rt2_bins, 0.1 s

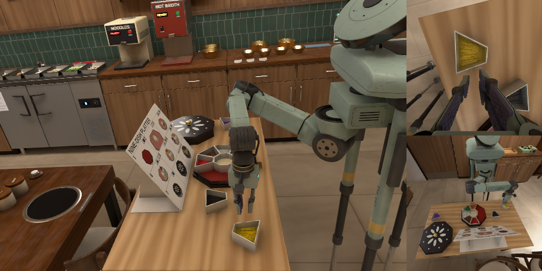R 531 184 89, 0 -1 -100, 98 -19 0, 20. Base. Camera 528 910 731, 13 -88 -46, -99 -10 -10

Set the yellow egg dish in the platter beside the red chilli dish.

0 121 140 125 129 128 127 213 128 128 128
